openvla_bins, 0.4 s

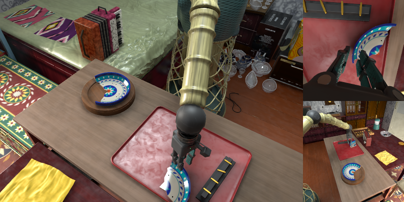R 109 210 828, -1 69 72, -82 41 -40, 28. Camera 829, 1 -68 -73

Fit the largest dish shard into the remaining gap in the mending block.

130 135 130 128 128 128 64
